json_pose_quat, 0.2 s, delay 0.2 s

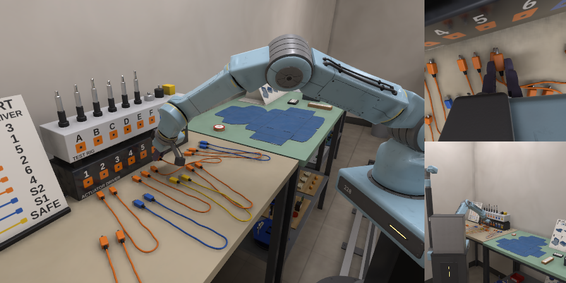R 732 -280 915, 34 -38 -86, -75 -67 0, 15. Base. Camera 733 525 1325, -20 -89 -41, -98 22 1
{"arm": {"position": [0.732, -0.280, 0.915], "rotation": [0.106, 0.881, -0.394, 0.238], "gripper": 0.015}, "base": [0.000, 0.000, 0.000]}

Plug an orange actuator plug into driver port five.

{"arm": {"position": [0.752, -0.290, 0.916], "rotation": [0.102, 0.887, -0.380, 0.240], "gripper": 0.000}}
